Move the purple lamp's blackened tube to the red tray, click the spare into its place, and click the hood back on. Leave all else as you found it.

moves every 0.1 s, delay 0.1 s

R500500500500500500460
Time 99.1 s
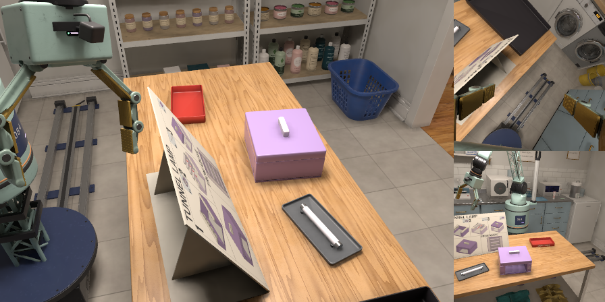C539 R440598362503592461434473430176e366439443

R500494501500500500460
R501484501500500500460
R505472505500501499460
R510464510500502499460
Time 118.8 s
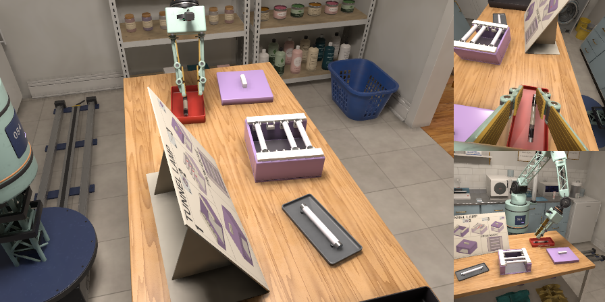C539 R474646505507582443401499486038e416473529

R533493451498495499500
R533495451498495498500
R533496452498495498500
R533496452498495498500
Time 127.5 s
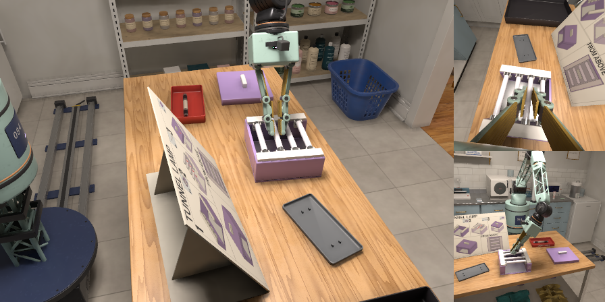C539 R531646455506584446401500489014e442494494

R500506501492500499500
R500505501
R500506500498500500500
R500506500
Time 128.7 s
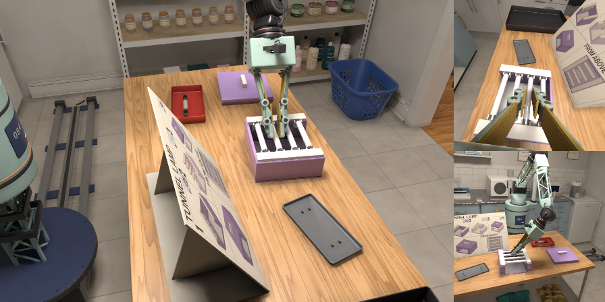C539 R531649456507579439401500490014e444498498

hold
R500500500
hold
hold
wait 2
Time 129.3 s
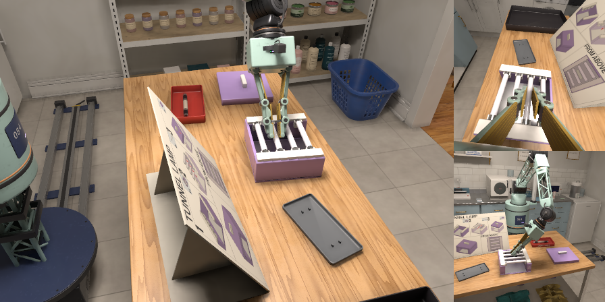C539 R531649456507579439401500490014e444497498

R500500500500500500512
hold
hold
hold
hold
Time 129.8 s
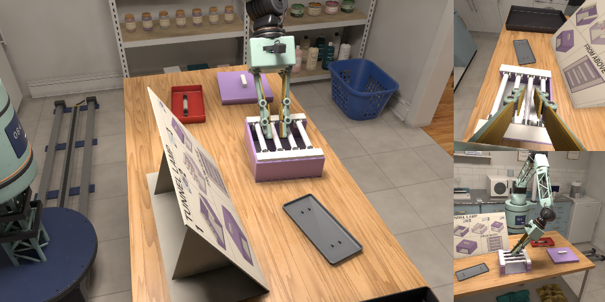C539 R531649456507579439401500490026e444497498

hold
R500495500
R500486499
R499481505
R497481517501500501500
R495487532501500501518
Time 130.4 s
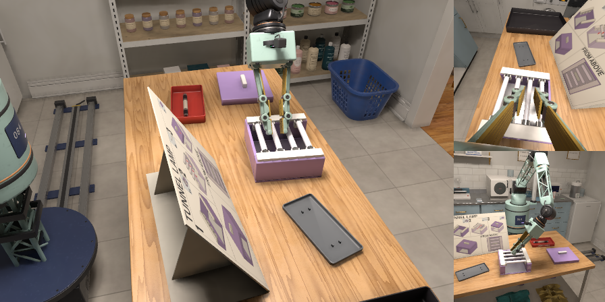C539 R531644457507579439401500489026e441493499

R492492544
R491497551
R491499554
R490500554
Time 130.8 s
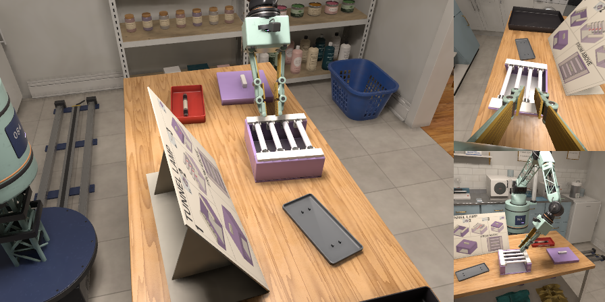C539 R528641476507579440401500489042e438492511

R490502554
R490503554
R490503554501500501500
R490504554
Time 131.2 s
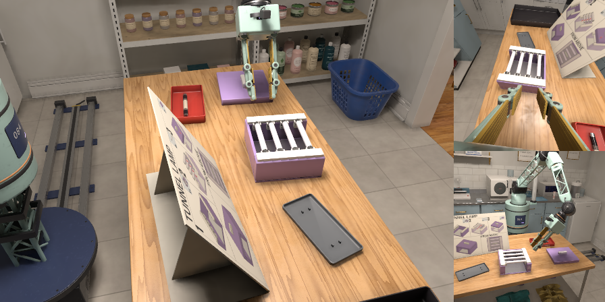C539 R524641498507579439401500489044e436494524

R491503554502500500500
R491504555
R490502554
R490504554501501501500
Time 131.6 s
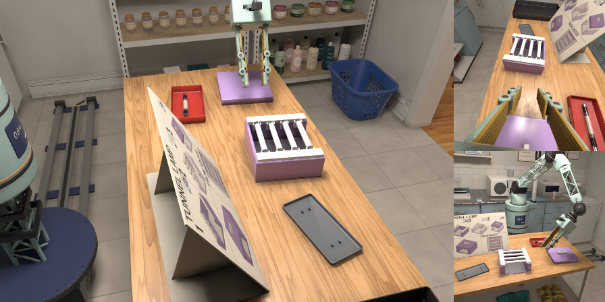C539 R520642520507580440401501489044e433496538

R490506553
R491508551
R492509547501500500500
R493510538
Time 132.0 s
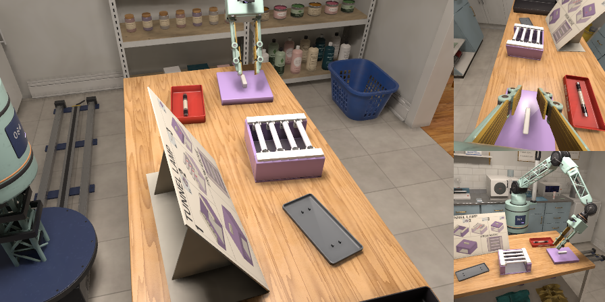C539 R516645542506580440401500489044e430502550

R496512525
R498510512
R500506504
hold
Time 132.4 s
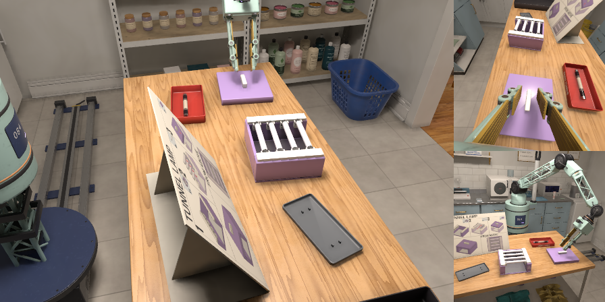C539 R514649552506580440401500489044e430506555

R500500500
hold
R500503500
R500510500
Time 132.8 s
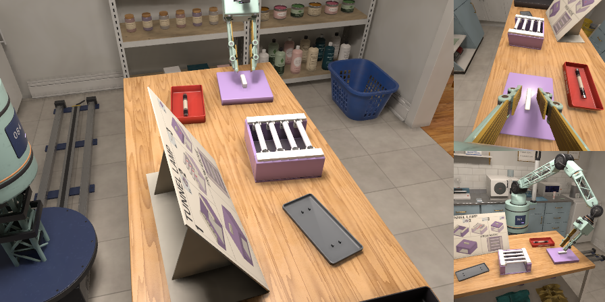C539 R514649552506580441401500489044e430506555

R500517500
R500520500
R500518500
R499514500
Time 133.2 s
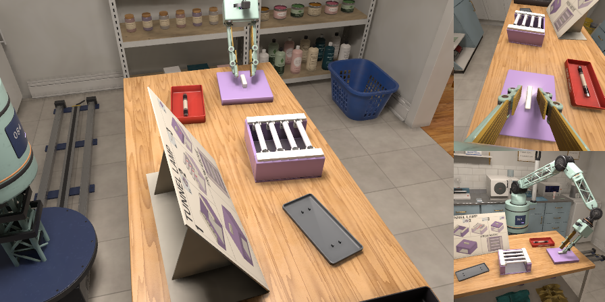C539 R514656552506580441401500490044e432511556

R499508500
R500503500
hold
R501500500501500500460
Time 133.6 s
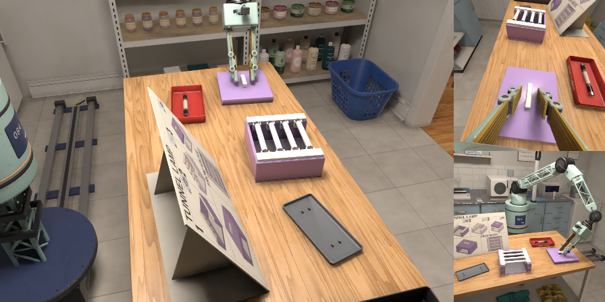C539 R514659552506580441401500489044e433512556

R500500500501500500460
R500500500500500500460
R500500500500500500462
hold
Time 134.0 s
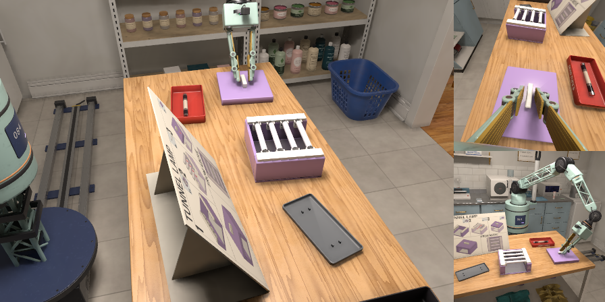C539 R514659552506581441401500489017e433512556

hold
hold
hold
R500489500
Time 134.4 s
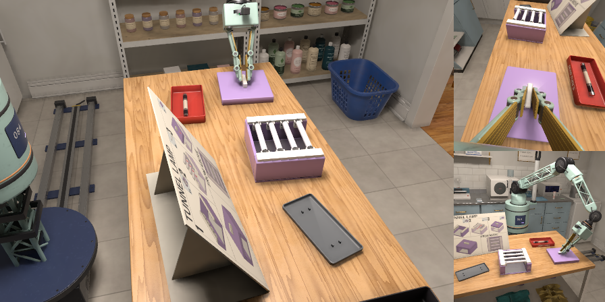C539 R514659552506581441401500490015e433512556

R500478499
R501464491
R504459481
R507461467
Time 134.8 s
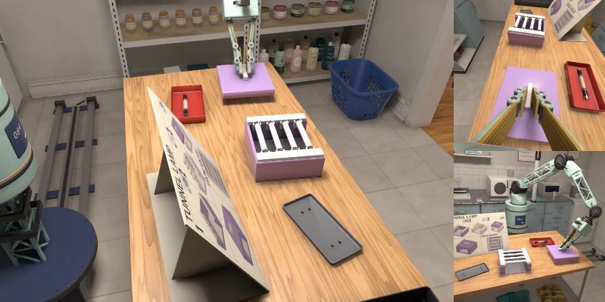C539 R515646548507581442401501489015e430503552

R510469457
R512479449500501500500
R512484446
R512488445500500499500
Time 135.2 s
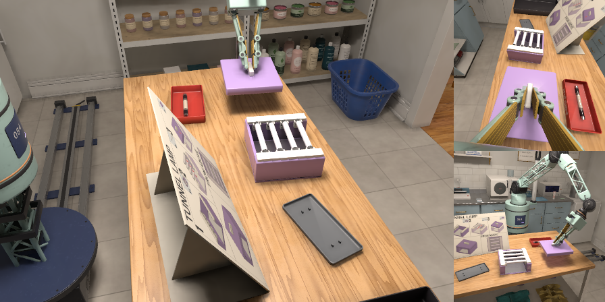C539 R519636528507582443401501490015e430493538

R512492445500500499500
R512494445500500499500
R513495444500500499500
R512495444500500499500
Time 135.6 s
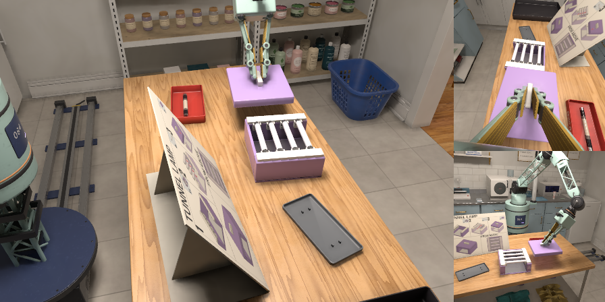C539 R524634505507582444401501490015e432489524

R513495444
R513495445500500499500
R512495445
R512496445500500498500
